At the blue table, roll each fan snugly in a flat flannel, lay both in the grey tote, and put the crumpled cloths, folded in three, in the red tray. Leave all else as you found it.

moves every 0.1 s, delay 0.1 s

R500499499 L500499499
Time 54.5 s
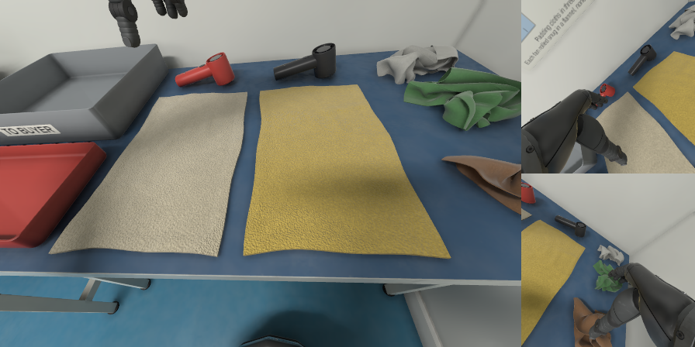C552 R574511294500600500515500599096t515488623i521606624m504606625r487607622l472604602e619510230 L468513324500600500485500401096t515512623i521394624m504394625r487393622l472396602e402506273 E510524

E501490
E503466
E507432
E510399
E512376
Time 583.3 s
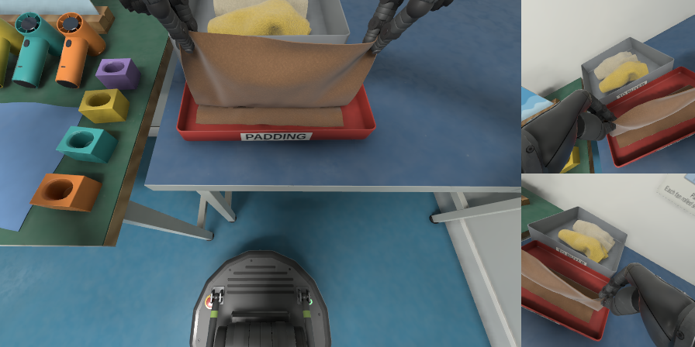C567 R540539315479598500499500600000t514539625i524547625m507548625r490543556l478542551e620520263 L477539314521598501502500400000t516458624i524451625m506455624r490457556l478458551e392510269 E500545

R500513481 L500513482
R500513482 L500514482
R500514482 L500514482
R500514483 L500514482e495501496
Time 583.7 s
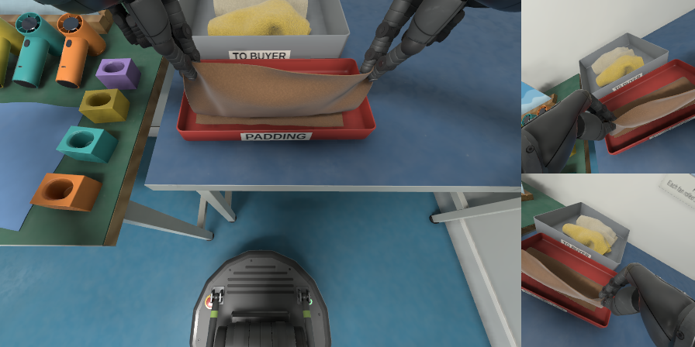C567 R540544308479598500499500600000t514539625i524547625m507548625r490543556l478542551e623522261 L477544308521598500502500400000t516458624i524451625m506455624r490457556l478458551e390512268 E500545

R500512485 L500512485
R500508489 L500508489
R500504494 L500504494
hold
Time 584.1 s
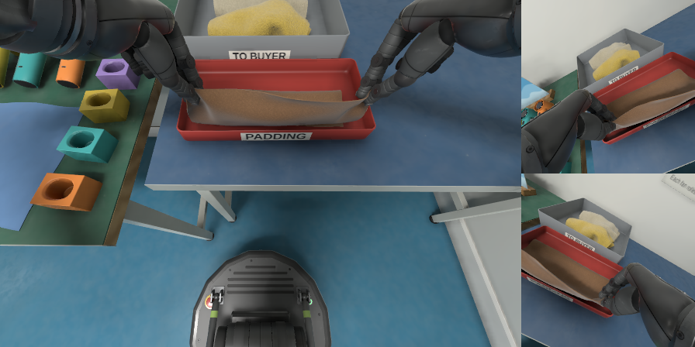C567 R540549303479598500499500600000t514539625i524547625m507548625r490543556l478542551e625524259 L477549302521598500502500400000t516458624i524451625m506455624r490457556l478458551e389512266 E500545

R499499499
hold
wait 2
R500499503498500499500 L499499503499501500500
R500500508497500499500 L499499508498501500500
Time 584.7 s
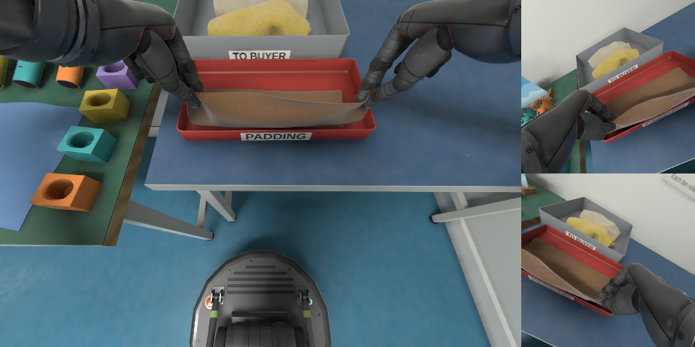C567 R540550302479598500499500600000t514539625i524547625m507548625r490543556l478542551e625524259 L477550302521598500502500400000t516458624i524451625m506455624r490457556l478458551e389513266 E500545

R499501514495500500500e495497506 L499500514496500500500
R499501518494500500500e495498508 L500501517494500501500
R499501519494500500500 L500502518493500500500
R500502518494500500500 L499502518494500500500
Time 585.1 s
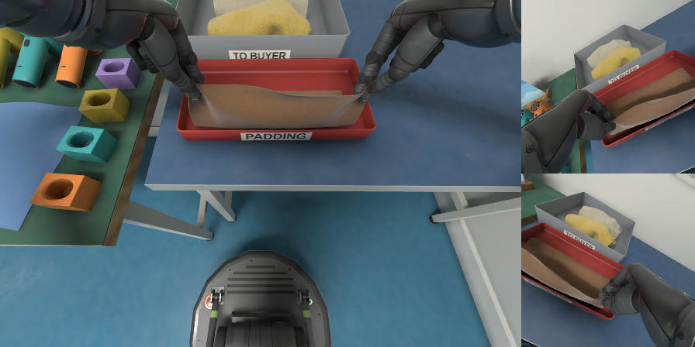C567 R540550307479598494499506600000t514539625i524547625m507548625r490543556l478542551e623523261 L477550306521598495501495400000t516458624i524451625m506455624r490457556l478458551e390514268 E500545

R500504517494501500500 L499503518494500500500
R500504517495501500500 L499504517495501500500
R499505516495500500500 L499505516495501500500
R499505515495500500500 L499505515495500500500
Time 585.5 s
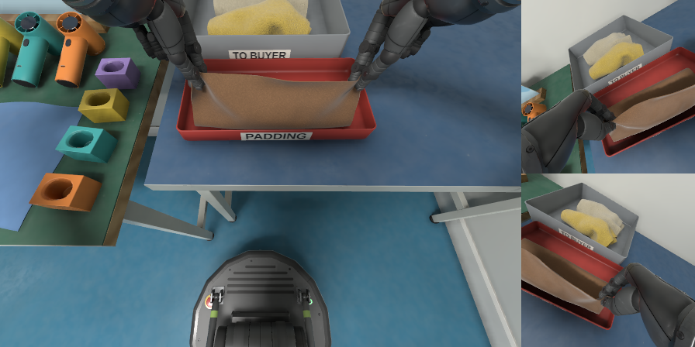C567 R540552314479597486499514599000t514539625i524547625m507548625r490543556l478542551e620524265 L477552313520597487501486401000t516458624i524451625m506455624r490457556l478458551e392515271 E500545

R500507514495500500500 L500506514495500500500
R500509513496500499500 L500508513496500500500
R500511513496500500500 L500511512496500500500e506504507
R499512512496500500500 L499513512496500500500e505504506
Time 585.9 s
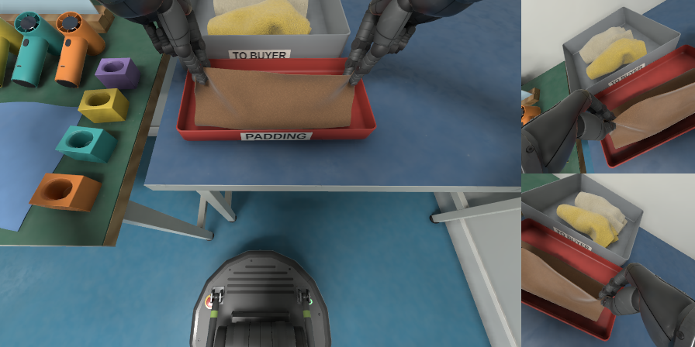C567 R540555319480596479499521598000t514539625i524547625m507548625r490543556l478542551e617525268 L477554319521596480500480402000t516458624i524451625m506455624r490457556l478458551e394518274 E500545

R500514511496500500500 L500514511496500500500
R500515510497500500500 L500515511497500500500
R500513509498500500500 L500513508497500500500
R500510505498500500500 L499510506
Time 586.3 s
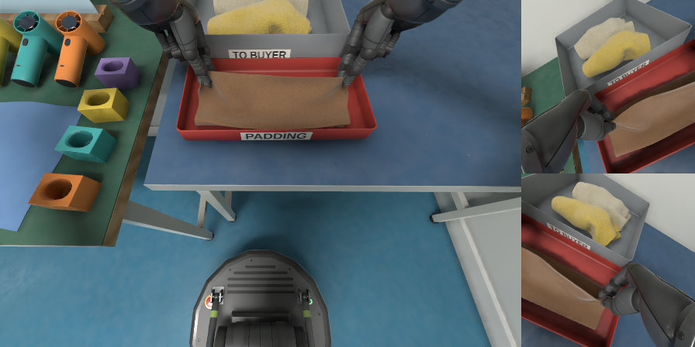C567 R540560324480594474499526597000t514539625i524547625m507548625r490543556l478542551e615527271 L477560323520595475500474403000t516458624i524451625m506455624r490457556l478458551e396519276 E500545

R500505502
hold
L500499499
hold
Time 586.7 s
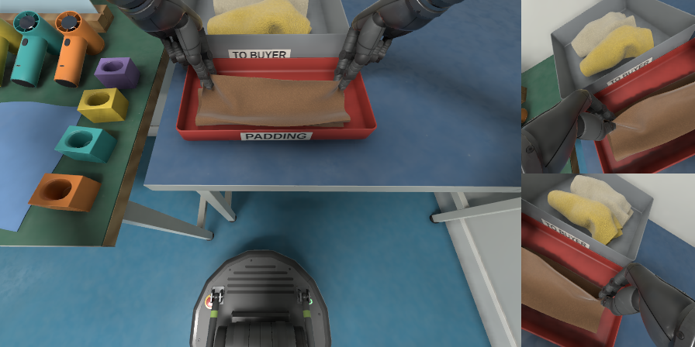C567 R540563325480594472499528596000t514539625i524547625m507548625r490543556l478542551e615528272 L477563325520594473500473404000t516458624i524451626m506455624r490457556l478458551e396521277 E500545

hold
R499500501 L499501501499500500500
R498502502499500500500 L499502502498499500500
R497505505498500500500 L498505505497499500500
R497507506497500500500 L498507506497500500500
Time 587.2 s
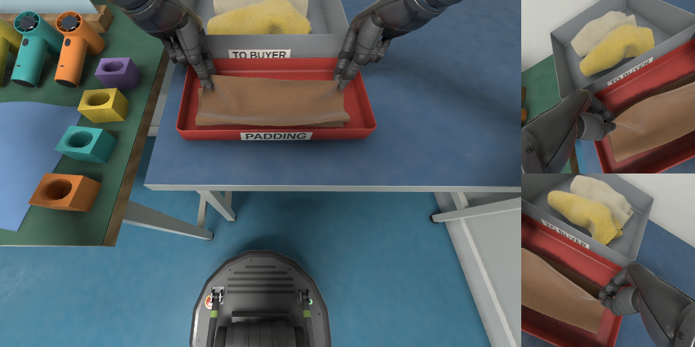C567 R539564326480594472499528596000t514539625i524547625m507548625r490543556l478542551e614528273 L476563325521594472501472404000t516458624i524451626m506455624r490457556l478458551e396521278 E500545

R497508507497500500500 L497509507497500500500
R497508507497500500500 L497509506497500500500
R498506506497500500500 L497507505497499500500
R498504504 L498504504
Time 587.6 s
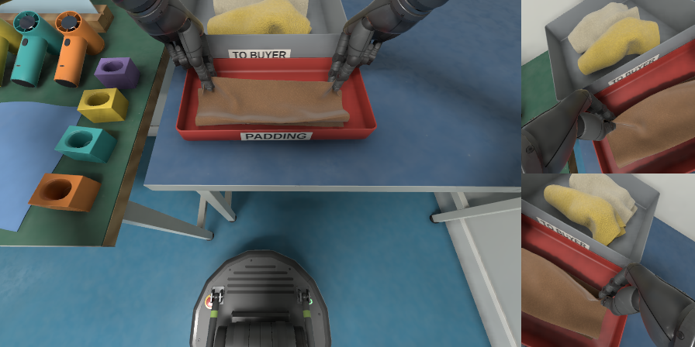C567 R538567329480593468499532595000t514539625i524547625m507548625r490543556l478542551e612530275 L475567328521593469501468405000t516458624i525450626m506455624r490457556l478458551e397523279 E500545

R499501501499500500500 L499502502499500500500
hold
R500499499 L500499499
Re499497500
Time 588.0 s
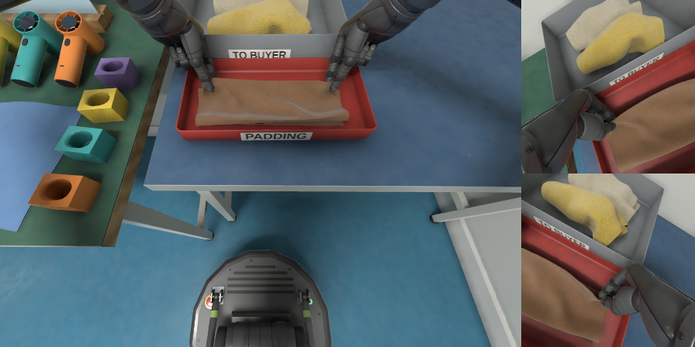C567 R538568330480592466499534594000t514539625i524547625m507548625r490543556l478542551e611530276 L475568329521592467501466406000t516458624i525450626m506455624r490457556l478458551e398524279 E500545

hold
hold
hold
hold
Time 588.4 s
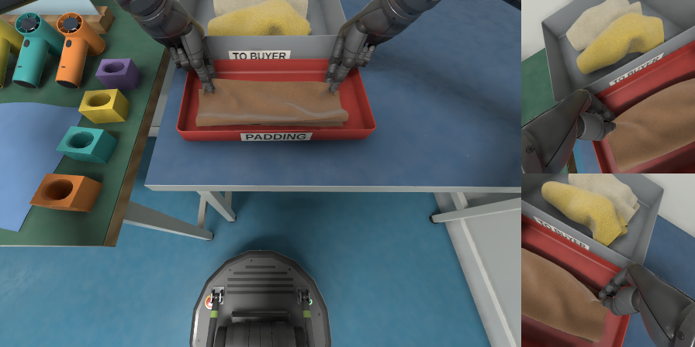C567 R538569330480592466499534594000t514539625i524547625m507548625r490543556l478542551e611530276 L475569329521592467501466406000t516458624i525450626m506455624r490457556l478458551e398524280 E500545

Rt505531485i495488494m498486492r500499501l500499501 Lt503468482i494516492m499512492r500500501l500500501
Rt503513494i499502500m499500497r500500503l501498503 Lt501487493i499499499m500498498r500501502l500500503
Rt501493499i500516502m500514500r500498508l500499505 Lt499509499i499487500m501482501r500501505l501502507
Rt501486500i498520501m500518500r500498508l501498507 Lt498516501i500483501m501480502r500502507l500502504
Rt501482501i499518500m500518501r500498506 Lt497520501i499485499m501478502r500501504
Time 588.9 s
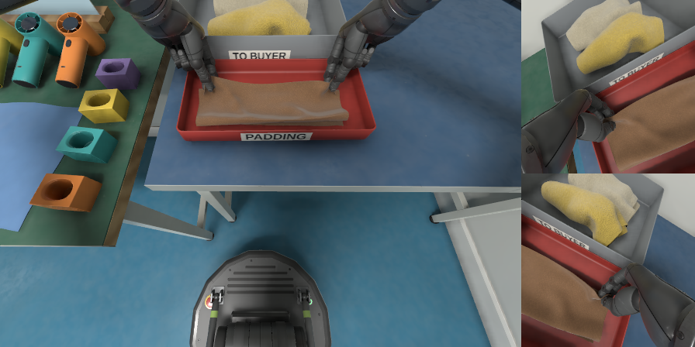C567 R538569330480592466499534594000t514541623i525552626m506552624r490542559l478540554e611530276 L475569329521592467501466406000t518457623i525445626m506450623r490458559l478459554e398524280 E500545

Rt500490501i499509499m500509500r500499503 Lt499512501i499492499m500490501r500500502l500500502
Rt500497500i500502500m500502500l500500501 Lt500504500i499498499m500497500r500500502
Ri500499500l500500501 Li500501500m500502500
Rt500501500 Lt500499500l501500501
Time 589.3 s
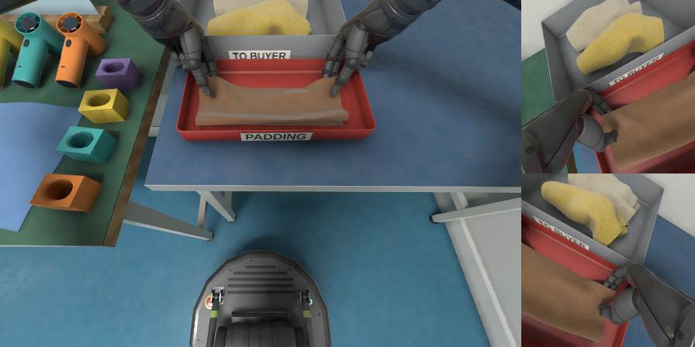C567 R538569330480592466499534594028t515525624i524568625m506569625r490540566l479539559e611530276 L475569329521592467501466406029t515475624i524432625m506431625r490459563l478460558e398524280 E500545

Rm500499500 Lr500501501
Lr500501501l500500501
Ll500501501
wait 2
R501499501503500500500 L499499501504500500500
R502498503507500500500 L497498503508500500500
R504497505512500500500 L496497504512500500500
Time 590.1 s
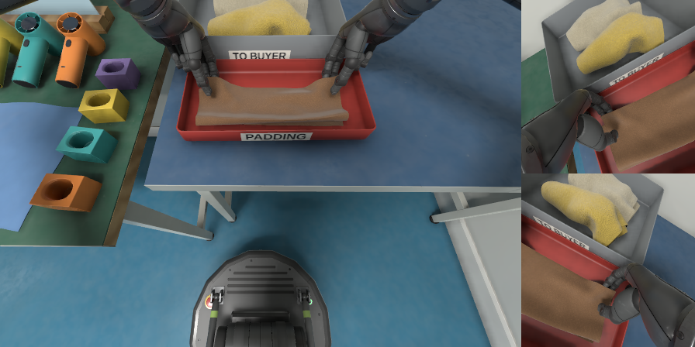C567 R538569330480592467499533594026t515526624i524568625m506567625r490540566l479539560e611530276 L475569330521592468501467406026t515474624i524433625m507433625r490460566l479461560e398524279 E500545

R505495505515500500500 L495495505514500499500
R505495504514500500500 L495495503514500499500
R504494501511500500500 L495494501512500500500
R503493499509500500500 L496493499509500500500
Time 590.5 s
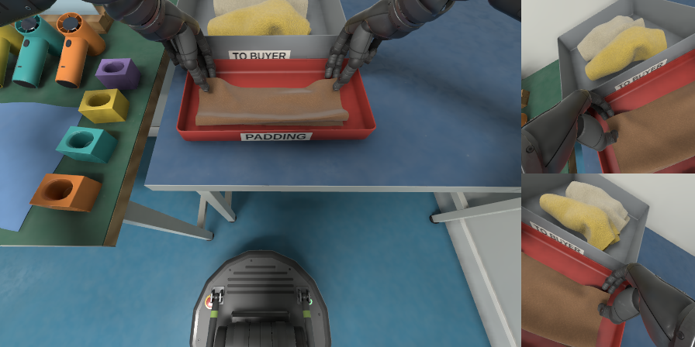C567 R540568333480596483499517599026t515526624i524568625m506567625r490540566l479539560e615530273 L473568332522596484501483401026t515474624i524433625m507433625r490460566l479461560e394525276 E500545

R503491498508500501500 L497491499508500500500
R503490498507500501500 L497489498507500500500e496494494
R503488498506500500500 L497488497506500500500e496494494
R503486498505500500500 L497486497505500500500
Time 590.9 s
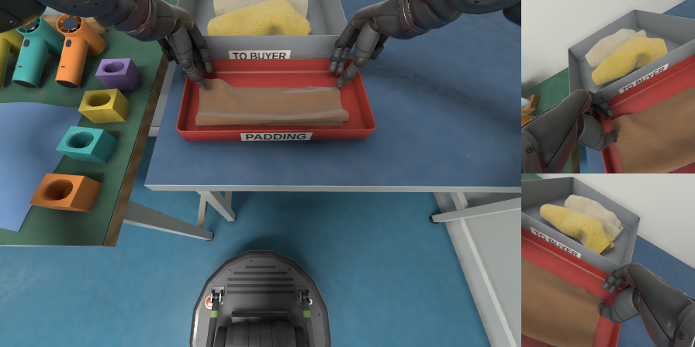C567 R541565333479598494499506600026t515526624i524568625m506567625r490540566l479539560e618531270 L472565333521598495501494400026t515474624i524433625m507433625r490460566l479461560e391524274 E500545

R502485497504500500500 L498487497503500500500
R501487498 L498487498502500500500
R501489498 L499489499
L499493499
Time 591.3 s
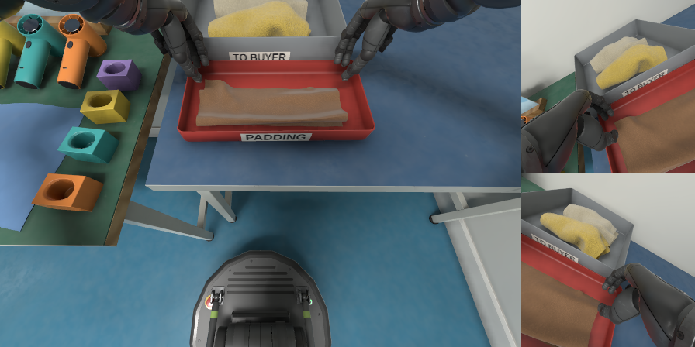C566 R542561333479598499499500600026t515526624i524568625m506567625r490540566l479539560e619530268 L471561333521598500501499400026t515474624i524433625m507433625r490460566l479461560e390523272 E500545

R500497499
hold
hold
hold
R500494497 L503497493500500501500
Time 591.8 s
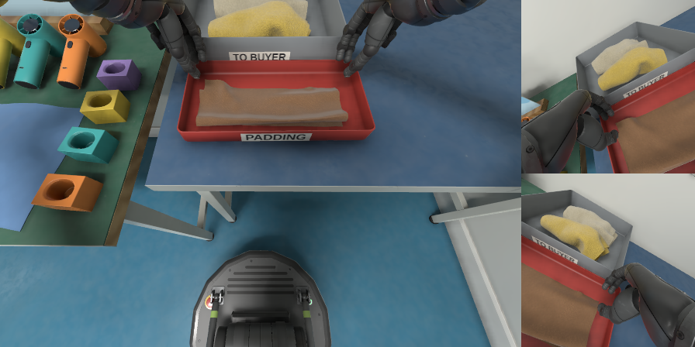C566 R542559333479598499499501600026t515526624i524568625m506567625r490540566l479539560e619529268 L471559332521598500501500400026t515474624i524433625m507433625r490460566l479461560e390522272 E500545

R501489496501500500500 L506495487501500503500t501491498i499504499m500504499r500500499l500499499
R502483494 L510492479501500504500t500498500i500502500m500502500r500500501l500499500
R503480492 L513492474500500505500t500494499i500503500m500503499r499500500
R503477492 L515493471500500505500t501485495i499508498m499508497r500499498l501500498
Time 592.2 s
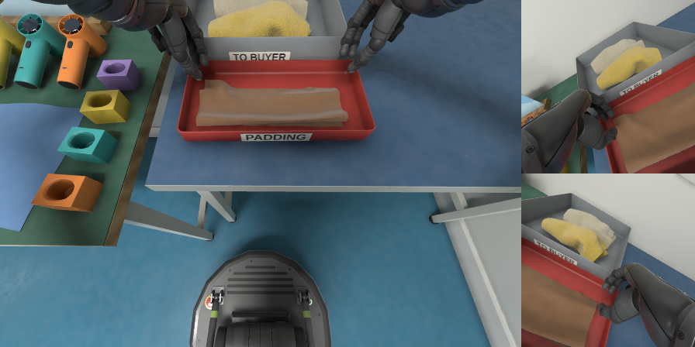C566 R543555332479598500499500600026t515526624i524568625m506567625r490540566l479539560e619528267 L473558327518598501501501400020t515470624i524435625m507435625r490460566l478461559e391521272 E500545

R503476492 L516495470500500506500t500499500i500501500m500501500r500499500l501500500e515483505
R503476493e499490497 L516498469500500506500t501493498i499504499m500504499r500500499l500500499e517482505
R504475493 L516500468500500506500t499510503i501496501m500496502r500500502l500500501
R505473493 L517502466500500507500
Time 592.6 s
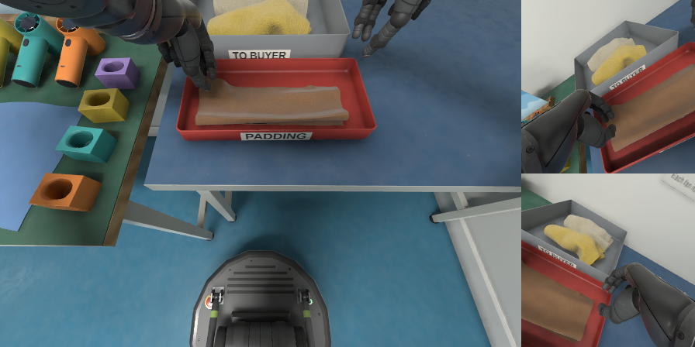C567 R544546329479598500499500600026t515526624i524568625m506567625r490540566l479539560e619525266 L479556315510599501502501400008t516462622i523439624m506439624r490459565l479460559e396514274 E500545

R505473493 L518505465500500507500r500500501
R505475494 L517508468499500506500
R504478496 L514509474499500505500i500499501
R502481497 L509509484
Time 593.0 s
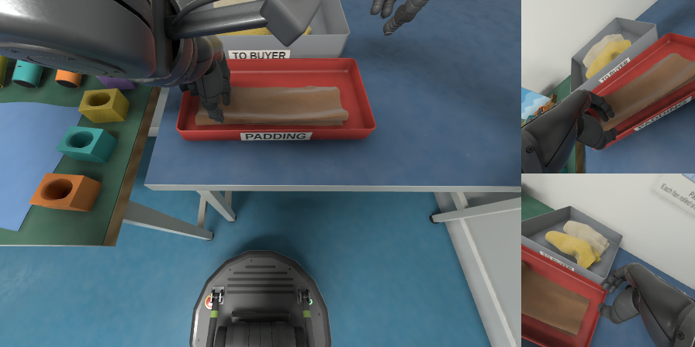C567 R546536327479598500499500600026t515526624i524568625m506567625r490540566l479539560e619521265 L485559303502600501502501400019t515470624i524436625m506436625r490460566l479461559e404508277 E500545

R500485498 L505510492
R499487499 L501512497
R498489499 L500513499e502504503
R499490499 L500514499
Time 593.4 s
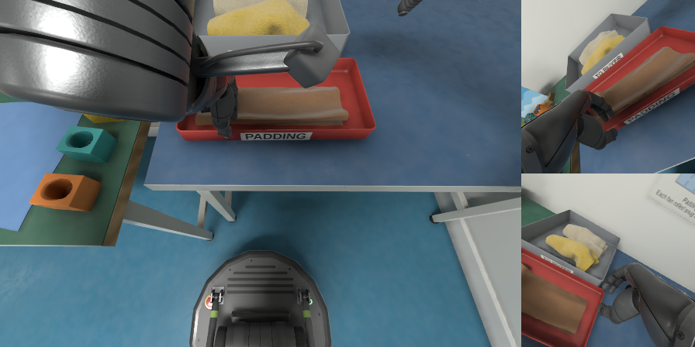C567 R546531327479598500499500600026t515526624i524568625m506567625r490540566l479539560e618519265 L487563300500600500502500400020t515471624i524435626m506436625r490460566l479461559e409508280 E500545

R499492499 L500514499
R500494499 L500512499
L499510499
R499498499 L499506499
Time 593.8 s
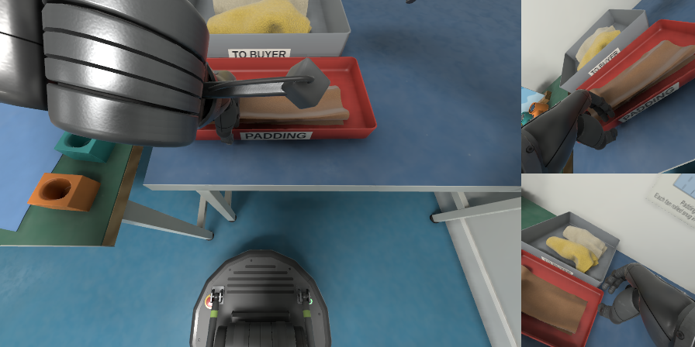C567 R546528326479598500499500600026t515526624i524568625m506567625r490540566l479539560e617517265 L488568300500600500502500400020t515471624i524435626m506436625r490460566l479461559e409509281 E500545

hold
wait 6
Lt500496500i500506499m500504500
hold
Lt500496500i500506500m500504500
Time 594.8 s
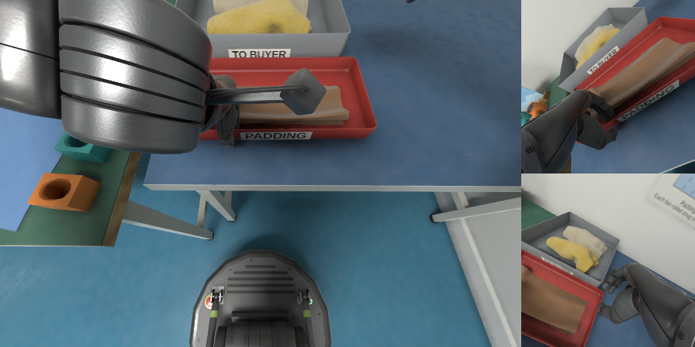C567 R546528326479598500499500600026t515526624i524568625m506567625r490540566l479539560e617517265 L488569300500600500502500400018t515470624i524437626m506437625r490460566l479461559e409510281 E500545

Lt500497500i500504500m500504500
Lt500497500i500504500m500504500
Lt500497500i500505500m500505500
Lt500496500i500504500m500505500
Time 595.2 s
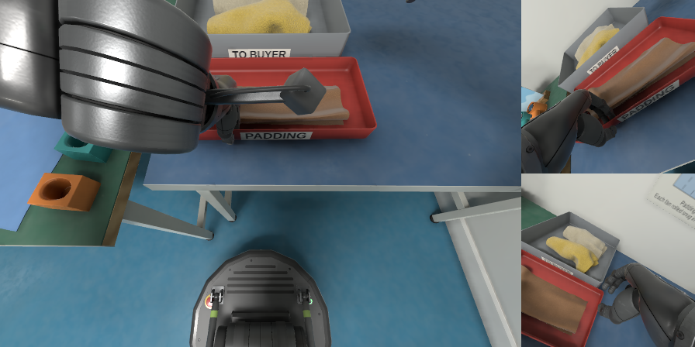C567 R546528326479598500499500600026t515526624i524568625m506567625r490540566l479539560e617517265 L488569300500600500502500400007t515465624i524444625m506442625r490460566l479461559e409510281 E500545

Li500505500m500505500
L499499499t500496500i499500500m501500500
Lt500496500
Lt500498499i499504499m500503499
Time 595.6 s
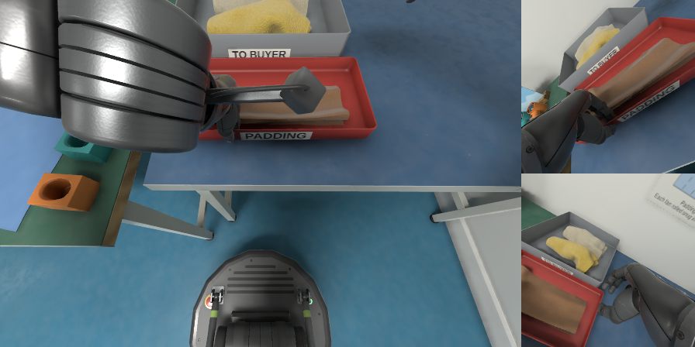C567 R546528326479598500499500600026t515526624i524568625m506567625r490540566l479539560e617517265 L487569300500600500502500400001t515462624i524446626m506446626r490460566l479461559e409510281 E500545

Lt500493498i499507498m499507498r500500498l500500499
Lt501489495i498510496m499509496r500500497l500500497
Lt501487495l501500497
Li498508497r500500497
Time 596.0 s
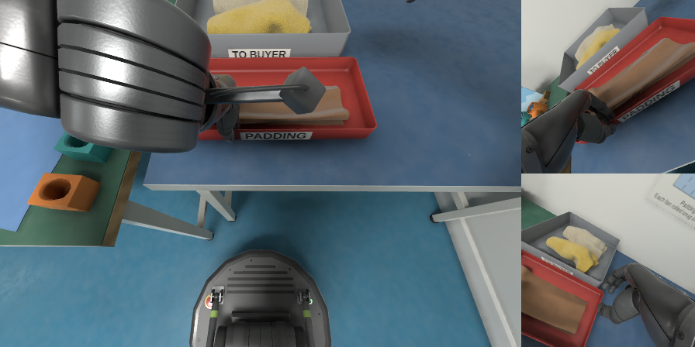C567 R546528326479598500499500600026t515526624i524568625m506567625r490540566l479539560e617517265 L487569300500600500502500400000t515461624i524447626m506447626r490460564l479460558e409510281 E500545

Lr500500497l501499498
Ll500500498
Lr500500497l500500498
Li498507497l500500498
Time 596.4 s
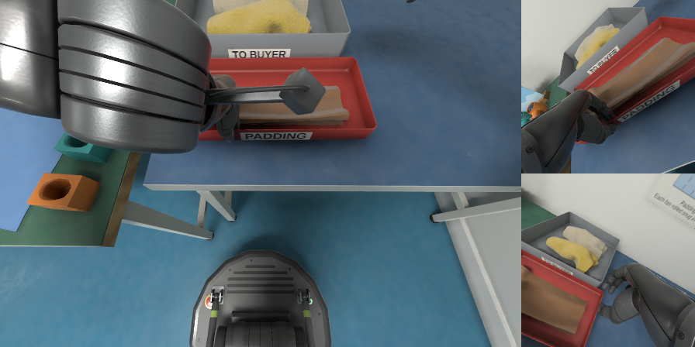C567 R546528326479598500499500600026t515526624i524568625m506567625r490540566l479539560e617517265 L487569300500600500502500400000t515461624i524448626m507447625r490460560l479460554e409510281 E500545

hold
Lr500499497l500499498
hold
hold
L498499497
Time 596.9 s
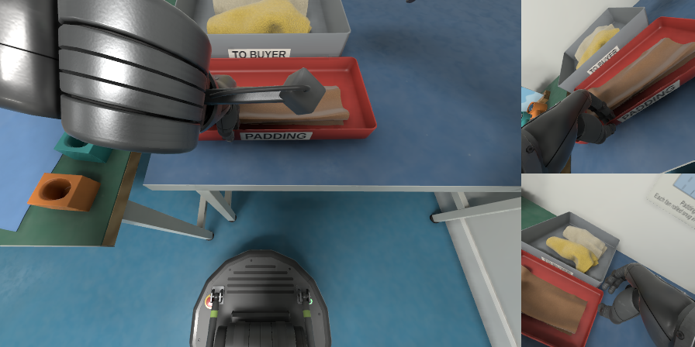C567 R546528326479598500499500600026t515526624i524568625m506567625r490540566l479539560e617517265 L487569300500600500502500400000t515461624i524447625m507447625r490459557l478459552e409510281 E500545

L496499495r499499499l500499499
L494498493
L492498491
L492499490r500498499
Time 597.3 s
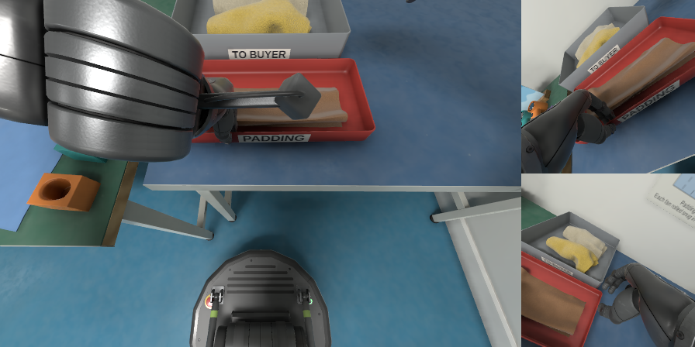C567 R546528326479598500499500600026t515526624i524568625m506567625r490540566l479539560e617517265 L486569299500600500502500400000t515461624i524447625m507447625r490458556l478458551e408510281 E500545

L492499489500501500500
L492498490
L491498490
L492498490
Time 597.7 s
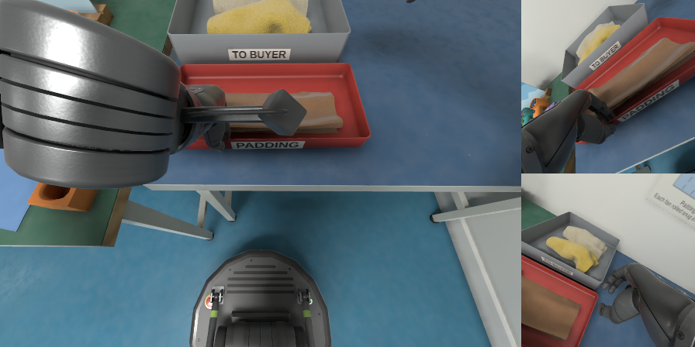C567 R546528326479598500499500600026t515526624i524568625m506567625r490540566l479539560e617517265 L483569295500600500501500400000t515461624i524447625m507447625r490457556l478458551e406510279 E500545

L492499489
L492499489
L492499489
L492498490
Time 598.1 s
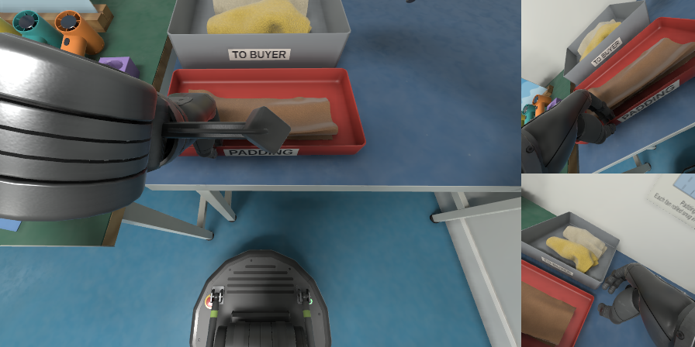C567 R546528326479598500499500600026t515526624i524568625m506567625r490540566l479539560e617517265 L480569291500600500501500400000t515461624i524447625m507447625r490457556l478458551e403510277 E500545

L492498490
L493498492
L495498493
hold
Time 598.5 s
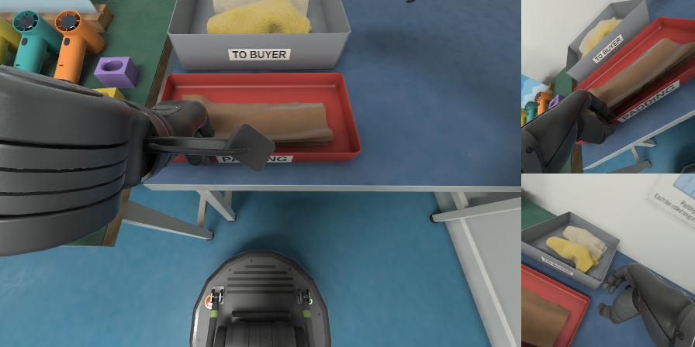C567 R546528326479598500499500600026t515526624i524568625m506567625r490540566l479539560e617517265 L478569288500600500501500400000t515461624i524447625m507447625r490457556l478458551e400510275 E500545

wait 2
Lt501491497i499505499m499505498
Lt500497499i500502499m500502499
Lt500501500i500499500m500499500
Lt500501500m500499500
Lt500501500i500498500m500498500
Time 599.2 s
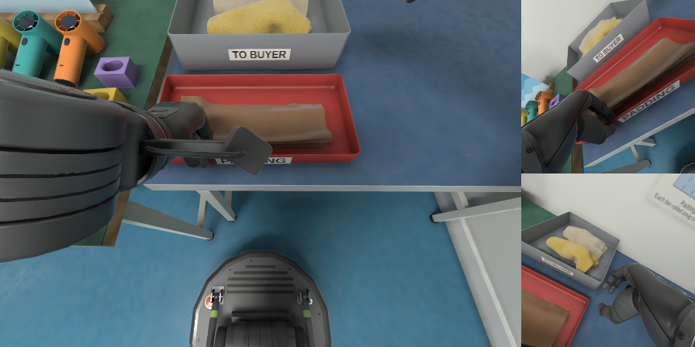C567 R546528326479598500499500600026t515526624i524568625m506567625r490540566l479539560e617517265 L477569288500600500501500400000t515462624i524447626m507447626r490457556l478458551e400510275 E500545

Lt500502500i500497500m500497500
Lt500506500i500493500m500493500r500501501l500501501
Lt500508500i500491500m500491500r500501502
Lt500506500r500502506l501502505
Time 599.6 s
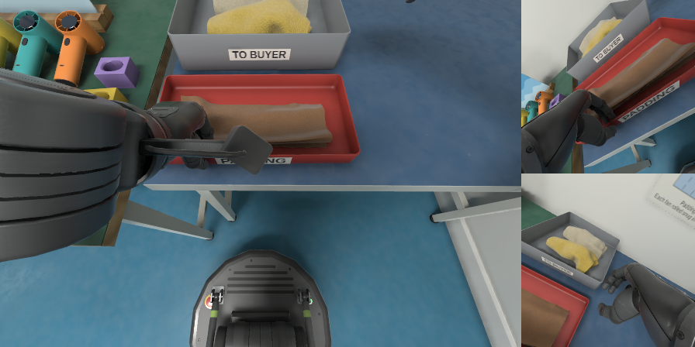C567 R546528327479598500499500600026t515526624i524568625m506567625r490540566l479539560e617517265 L477569288500600500501500400010t515466624i524442626m507441625r490457556l478459551e400510275 E500545

Lr500501504l501501503
Lr500501507l501501506
Lr500501505
Ll500501504
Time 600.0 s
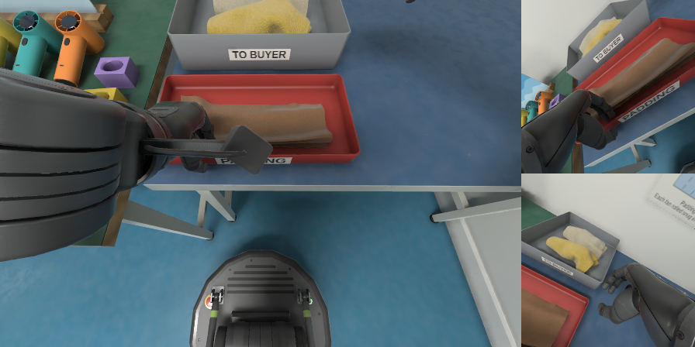C567 R546528327479598500499500600026t515526624i524568625m506567625r490540566l479539560e617517265 L477569288500600500501500400020t515471624i524436626m507436626r490459563l479460557e400510275 E500545

hold
Lr500500501
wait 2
L499496498e499496497
L499491498
L499484498
